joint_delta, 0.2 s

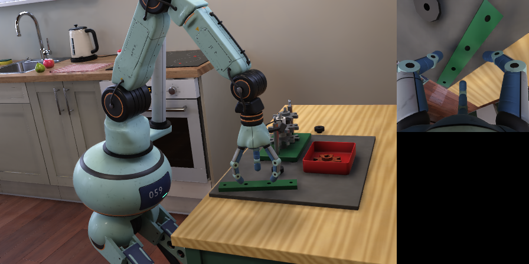R joints -2 17 114 0 38 63, 414 18 57, 0 1 -100, 49 -87 -1, 84, tips 0 -50 147, 43 25 146, -43 25 147. Torso joints 161. Base. Camera 1054 -973 587, -61 73 -31, 79 60 -12

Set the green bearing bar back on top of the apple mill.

R504505504500487505501t500500500i500500500m500500500
